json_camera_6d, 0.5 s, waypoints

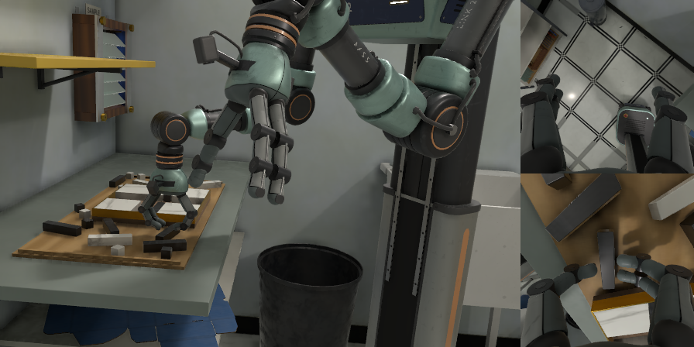R -211 129 1092, -6 97 22, -96 -12 24, 25, tips 0 -21 129, 12 20 130, -12 21 131. L -34 7 505, -28 95 -11, -55 -6 83, 126, tips 0 75 145, 12 -74 147, -12 -74 147. Base. Camera 410, 6 -97 -22
{"right": {"position": [-0.211, 0.129, 1.092], "rotation": [-0.258, 0.200, -0.945, -0.964, -0.115, 0.239], "gripper": 0.025, "thumb": [0.000, -0.021, 0.129], "index": [0.012, 0.020, 0.130], "middle": [-0.012, 0.021, 0.131]}, "left": {"position": [-0.034, 0.007, 0.505], "rotation": [-0.785, -0.292, -0.547, -0.555, -0.063, 0.830], "gripper": 0.126, "thumb": [0.000, 0.075, 0.145], "index": [0.012, -0.074, 0.147], "middle": [-0.012, -0.074, 0.147]}, "base": [0.000, 0.000, 0.000]}

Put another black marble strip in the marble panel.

{"right": {"position": [-0.212, 0.134, 1.094], "rotation": [-0.258, 0.200, -0.945, -0.964, -0.115, 0.239], "gripper": 0.015, "thumb": [0.000, -0.016, 0.129], "index": [0.012, 0.015, 0.130], "middle": [-0.012, 0.016, 0.130]}, "left": {"position": [-0.033, 0.007, 0.506], "rotation": [-0.784, -0.294, -0.547, -0.555, -0.064, 0.829], "gripper": 0.126, "thumb": [0.000, 0.075, 0.145], "index": [0.012, -0.074, 0.147], "middle": [-0.012, -0.074, 0.147]}, "base": [0.000, -0.001, 0.000]}
